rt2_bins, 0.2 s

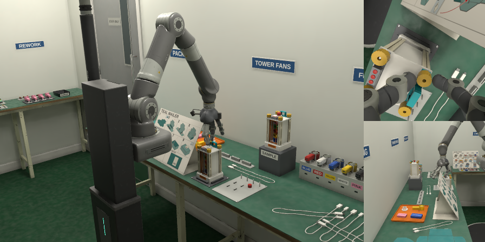R 500 56 199, 0 0 -100, 90 43 0, 23, tips 0 -24 176, 30 113 166, 0 22 178, -30 113 166. Base. Camera -709 -1259 881, 59 75 -31, 78 -63 -4

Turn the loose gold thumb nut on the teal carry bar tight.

0 128 128 128 128 128 130 216 128 128 128 128 132 125 128 128 128 128 132 125 128 128 128
